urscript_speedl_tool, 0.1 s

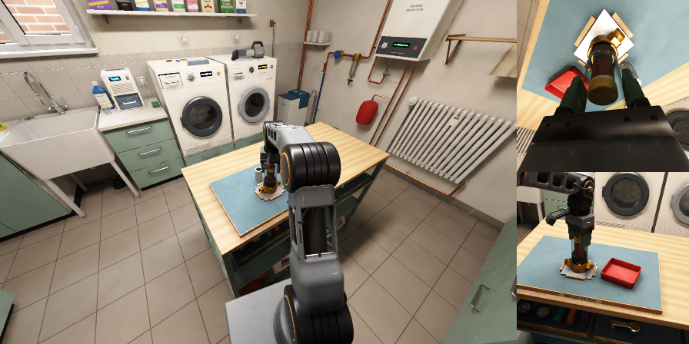R 56 493 591, 0 100 0, -100 0 8, 57. Camera 656, 0 66 76, 100 0 0

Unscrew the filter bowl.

speedl(in_tool([0.000, 0.000, 0.000, 0.00, 0.00, 0.00]), a=5)
rq_move(59)
